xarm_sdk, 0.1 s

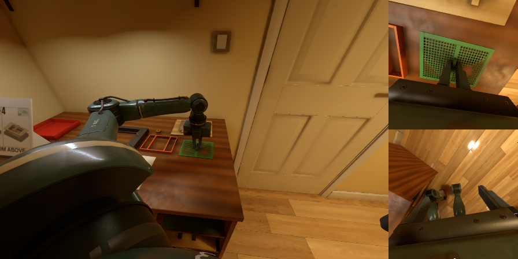R 384 -163 167, 0 0 -100, 0 -100 0, 110. L 420 371 18, 0 0 -100, 59 -81 0, 13. Base. Head 45 34. Camera 92 63 414, 59 58 -56, 71 -71 0
right.set_servo_cartesian([383.8, -162.5, 167.2, -179.9, 0.0, -0.1])
right.set_gripper_position(850)
left.set_servo_cartesian([419.5, 370.7, 17.9, -179.8, 0.0, 36.2])
left.set_gripper_position(98)
base.move(0.0, 0.0, 0.0)
head.move(44.9, 34.1)

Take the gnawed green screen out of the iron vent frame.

left.set_servo_cartesian([419.4, 370.9, 17.9, -179.7, 0.0, 36.2])
left.set_gripper_position(129)
base.move(-0.1, 0.1, 0.0)
